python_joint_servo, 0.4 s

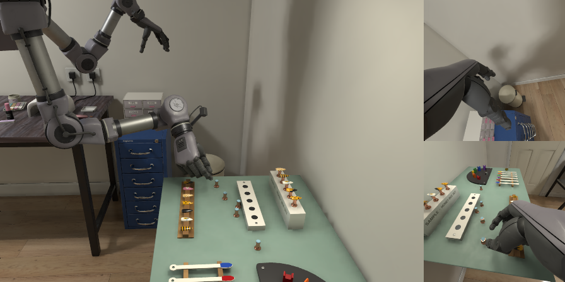R joints 2 5 91 -37 -89 138, 434 -440 850, 50 -23 -84, -58 -81 -12, 11, tips 15 28 124, 22 65 125, 5 43 74, -11 40 67, -27 38 60. L joints 32 18 117 -161 111 -171, 523 215 1116, 0 0 -100, -100 0 0, 96, tips 15 12 123, 26 -105 124, 5 -106 125, -16 -106 122, -40 -102 103. Torso joints 592. Base. Camera 36 -1140 1331, 46 78 -42, 87 -50 2
right.servo_j([0.027, 0.089, 1.587, -0.643, -1.553, 2.407])
right.gripper.move(0.011)
right.move_thumb(0.015, 0.028, 0.124)
right.move_index(0.022, 0.065, 0.125)
right.move_middle(0.005, 0.043, 0.074)
right.move_ring(-0.011, 0.040, 0.067)
right.move_little(-0.027, 0.038, 0.060)
left.servo_j([0.553, 0.305, 2.049, -2.816, 1.933, -2.993])
left.gripper.move(0.096)
left.move_thumb(0.015, 0.012, 0.123)
left.move_index(0.026, -0.105, 0.124)
left.move_middle(0.005, -0.106, 0.125)
left.move_ring(-0.016, -0.106, 0.122)
left.move_little(-0.040, -0.102, 0.103)
torso.move(0.592)
base.move(0.000, 0.000, 0.000)

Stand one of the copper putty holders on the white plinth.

right.servo_j([0.026, 0.088, 1.578, -0.646, -1.544, 2.413])
right.move_thumb(0.015, 0.028, 0.125)
right.move_middle(0.005, 0.043, 0.075)
